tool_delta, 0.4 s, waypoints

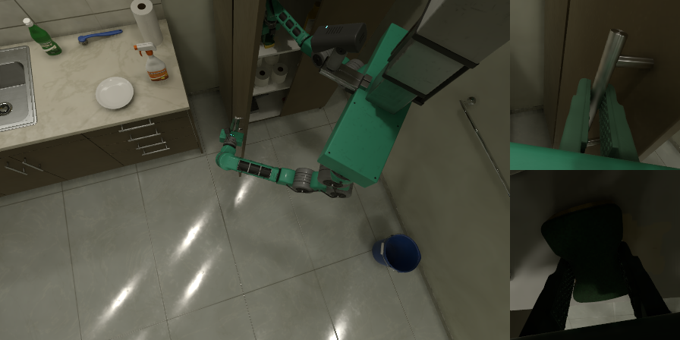R 188 1339 1189, 0 100 0, 91 0 42, 46. L 13 1257 621, 19 16 97, 98 0 -20, 12. Base. Camera 1392, 8 96 27, 100 -9 0

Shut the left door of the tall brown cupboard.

R487571503500500500498 L500500501500500500489 B500500500
